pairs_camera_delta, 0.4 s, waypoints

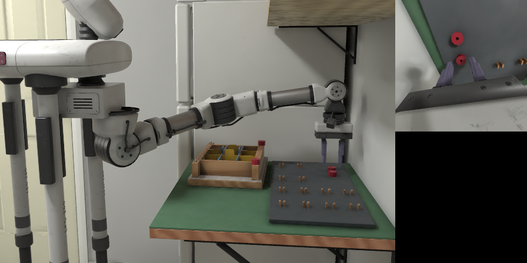R 431 91 1532, 1 98 18, -99 -2 13, 39. Base. Camera 1303, -1 -98 -18

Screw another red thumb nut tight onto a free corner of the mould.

position x=+0 y=+23 z=+4 rotation rx=+0.0 ry=+0.5 rz=+0.1 | base forward=+0 left=+0 turn_left=+0.0
